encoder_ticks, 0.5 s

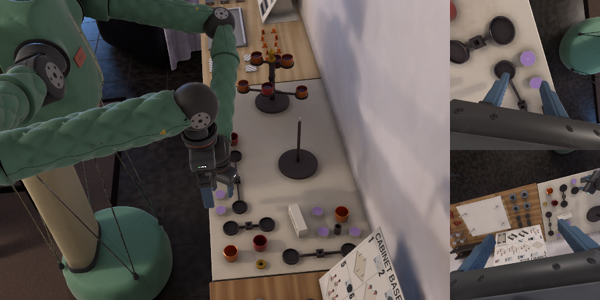R joints 20 112 -11 108 113 -91 12, 573 -679 614, 1 1 -100, 0 100 1, 110. L joints 77 -1 -108 94 -105 74 -25, 583 -289 101, 0 1 -100, -83 56 1, 54. Torso joints 848. Base. Camera 633 -1355 1397, -2 70 -72, 100 -6 -8
2271,3326,1927,3276,3330,1012,2190,110,2929,2032,824,3113,848,2893,1765,54,848,0,0,2048

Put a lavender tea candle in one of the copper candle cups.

2271,3326,1928,3276,3330,1013,2190,110,2897,2010,809,3082,820,2877,1818,54,848,0,0,2048
